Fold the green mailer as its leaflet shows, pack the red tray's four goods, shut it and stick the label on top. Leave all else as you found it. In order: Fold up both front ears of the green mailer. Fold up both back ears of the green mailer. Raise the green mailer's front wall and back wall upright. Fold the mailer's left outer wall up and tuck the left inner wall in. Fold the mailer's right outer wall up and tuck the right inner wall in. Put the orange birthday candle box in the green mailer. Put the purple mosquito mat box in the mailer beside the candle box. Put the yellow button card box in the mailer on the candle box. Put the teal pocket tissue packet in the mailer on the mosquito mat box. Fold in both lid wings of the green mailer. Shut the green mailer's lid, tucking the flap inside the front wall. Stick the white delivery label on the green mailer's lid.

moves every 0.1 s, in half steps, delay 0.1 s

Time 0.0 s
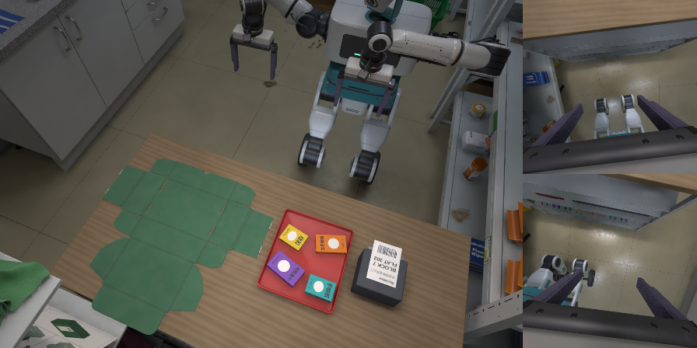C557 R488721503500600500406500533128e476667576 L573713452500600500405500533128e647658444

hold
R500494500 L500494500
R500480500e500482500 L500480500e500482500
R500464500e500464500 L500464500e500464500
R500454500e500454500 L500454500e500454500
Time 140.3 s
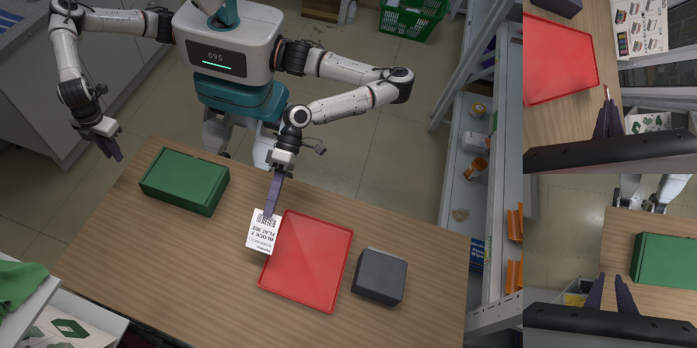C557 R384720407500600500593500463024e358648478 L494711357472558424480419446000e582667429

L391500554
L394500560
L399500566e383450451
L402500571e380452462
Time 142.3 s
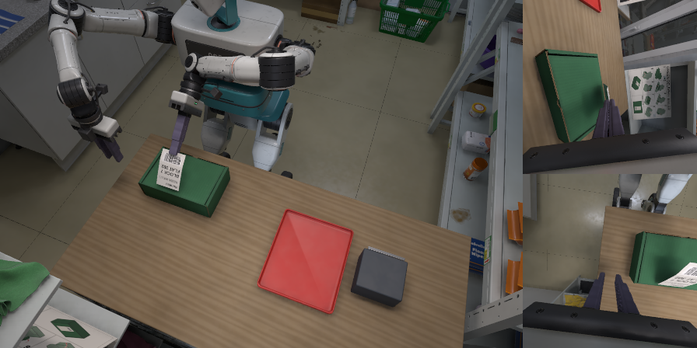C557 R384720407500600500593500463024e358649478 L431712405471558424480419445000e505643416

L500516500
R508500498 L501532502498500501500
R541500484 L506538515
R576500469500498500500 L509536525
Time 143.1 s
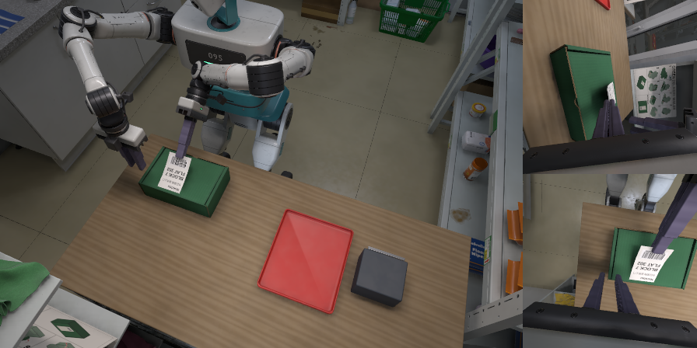C557 R408720398500600501593500464024e373648464 L433723410471557423480418446000e498648415

R592502464 L504532511
R584512467497498499500e568504462 L503536510
R556544480e540514473 L501524506
R525570495
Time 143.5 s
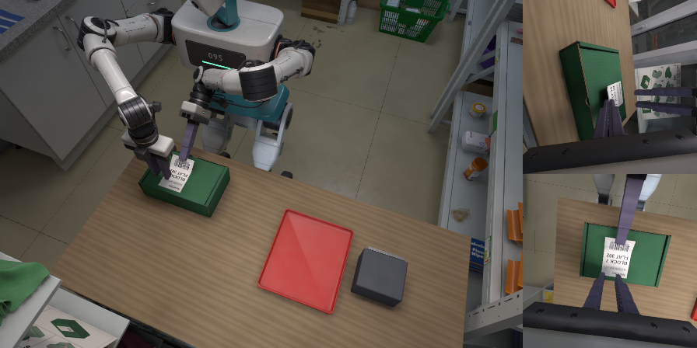C557 R424722392500600500594500465024e385649457 L433730412471557423480418446000e494651415

R506572503 L501502502
R501554502 L501500502500500500510
R500528500
R497516499
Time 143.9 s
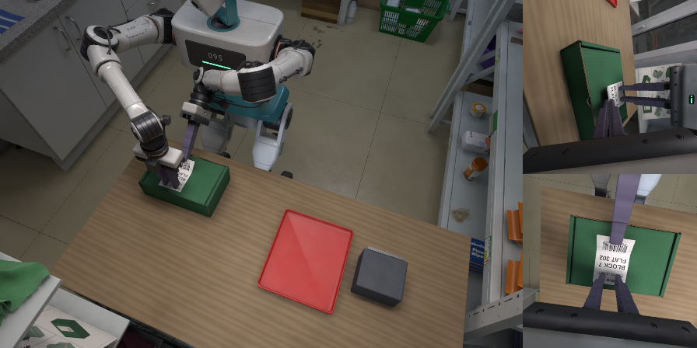C557 R426734392500600499594500465024e386654454 L433730412471557423481418446000e494652415

hold
hold
hold
L501500502503500498500
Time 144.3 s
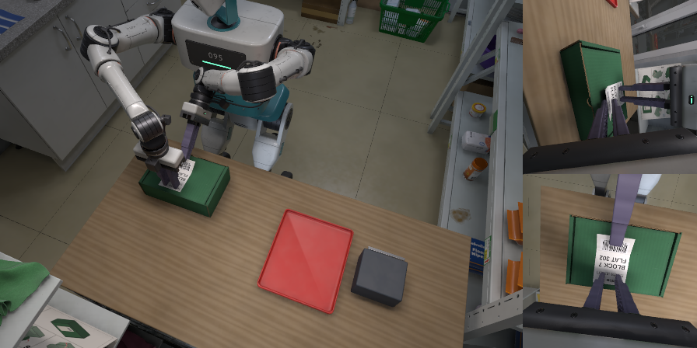C557 R426734392500600499594500465024e386654454 L433730412471557423481418446010e494652415

L500500504511500496500
L500500504520500491500
L503500505525500488500
L505500509526500490500
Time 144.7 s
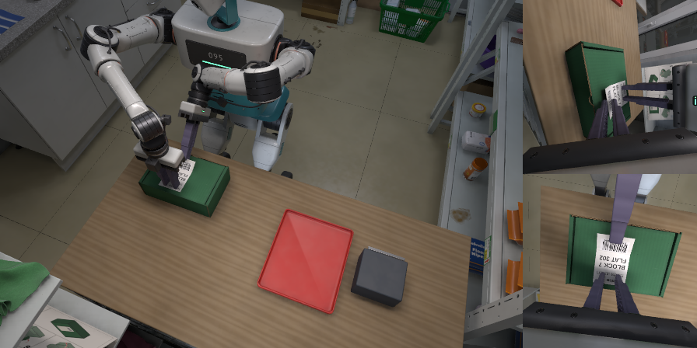C557 R426734392500600499594500465024e386654454 L434730414475568431476427436010e499651413

L505502513525500491500
R498514501 L505502518523500492500
R499500503 L507498521519500494500
R502488508 L517492522518500495510
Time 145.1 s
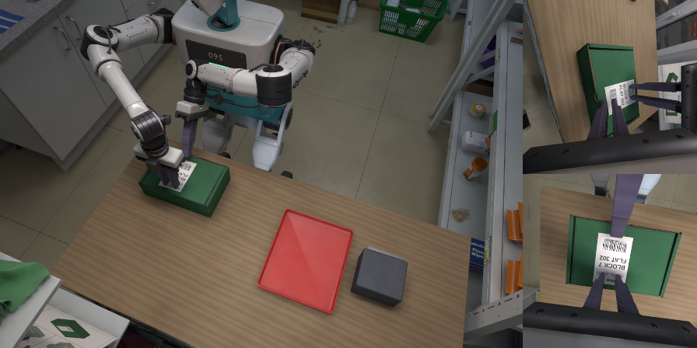C557 R426734392500600499594500465024e385654454 L435730418479580444472440425010e505652411

R508486527 L548484517e545484495
R515492544 L581476505503500498500e575478495
R514512533 L594474496e594482496
R504528511 L593474489502500499540
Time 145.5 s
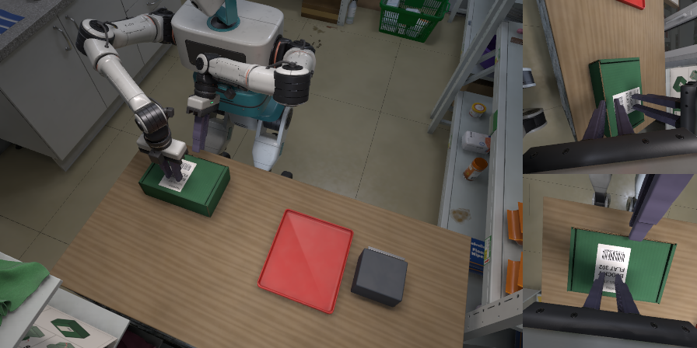C557 R428732398500600499594500465024e383651457 L447726420480583448471444422020e514649410

R499522503 L586470477505500497500
L581464464509498495500
R499500503 L578462454512498493500
R502486508 L574458452512500493500
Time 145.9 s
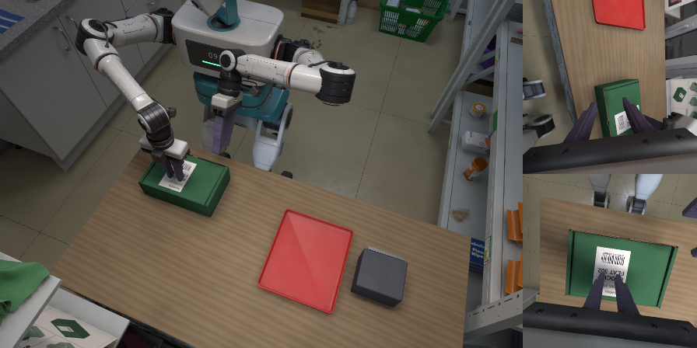C557 R429734399500600499594500465024e383651457 L468717413482587453470450419060e547651412

R510484526 L573456450512500493500
R516492541 L567460456510498494500
R513514532 L542476472507498496500
R504530511 Le514498508
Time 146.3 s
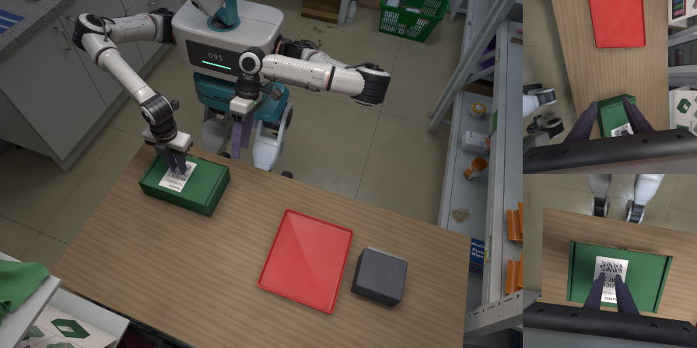C557 R431733406500600499594500465024e381649459 L481709405485591461469458415060e565657418

R499524503
R498512501
R499498503
R502484508
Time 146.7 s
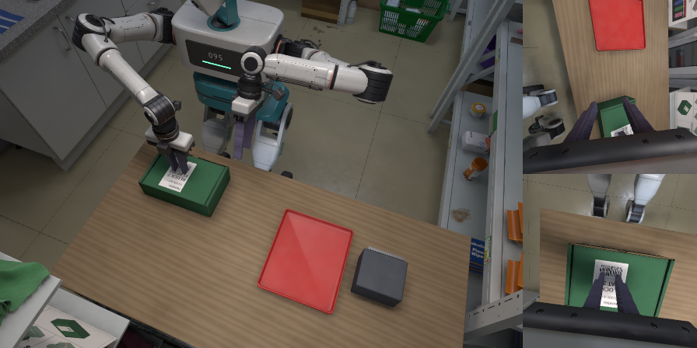C557 R431734406500600499594500465024e381649459 L481709405485591461469458415060e565656418

R510482526502500499500 L500500500
R516494541
R511516533
R504530511
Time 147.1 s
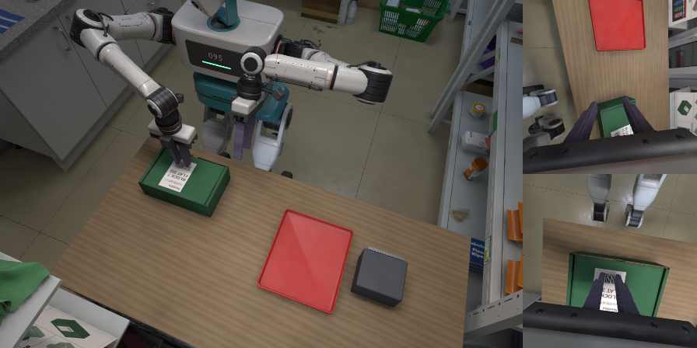C557 R433732412500600500594500465024e380647461 L482709405485591460469458415060e565656418

R501524502
hold
hold
hold
hold
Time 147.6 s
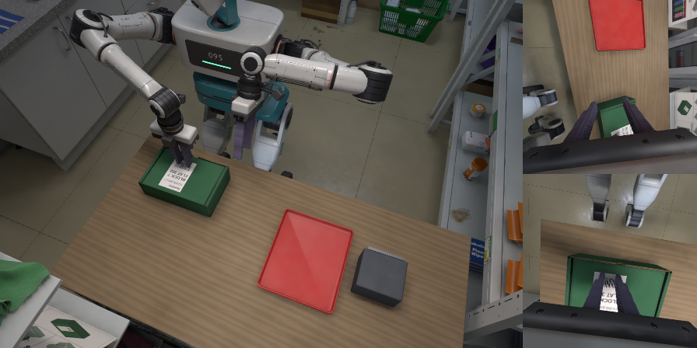C557 R434734413500600499594500465024e379647461 L481709405485591460469458415060e565656418

R494474501503498501536
R482434505501496502500e492468527
R454420512495490503500
R428434522490482506500
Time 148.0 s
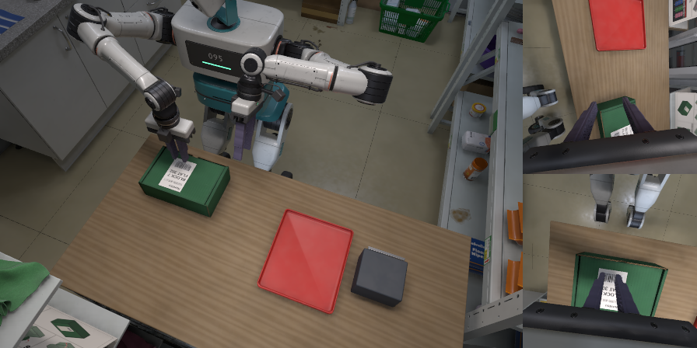C557 R431726413499600499594501467024e379644464 L482710404485591461469458415060e565656418

R411446522488478507500
R408450524488478507500
R408450524488478507500
R412452524490480506500
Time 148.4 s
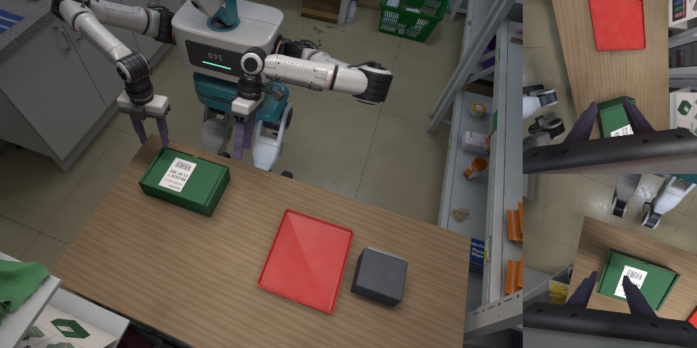C557 R409712419495599487599503485060e361639483 L481710404485591460469458415060e565656418

R446470514494488506500
hold
hold
hold
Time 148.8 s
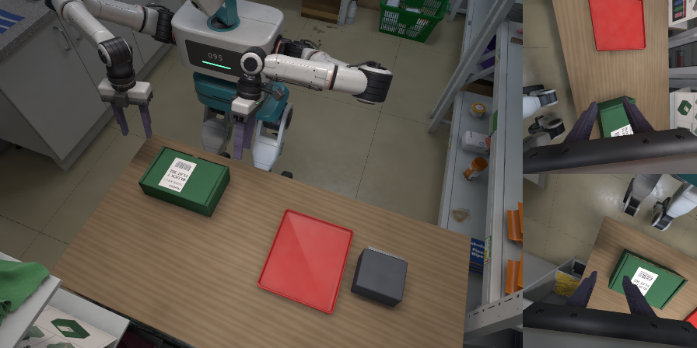C557 R402708421494598484599505490060e357640489 L482710404485591461469458415060e565656418

R498500501500500500500
hold
hold
hold
